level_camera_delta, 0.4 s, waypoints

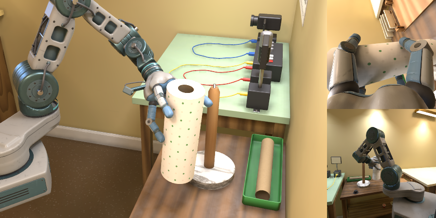R 45 544 866, 45 40 -80, 45 67 59, 137, tips 0 -83 161, 73 0 159, 0 72 159, -82 0 161. Base. Camera 1592, 0 51 86, 100 0 0

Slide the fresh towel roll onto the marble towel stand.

R527394534502472501486t501502501i485501501m505486501r503501500 B500500500
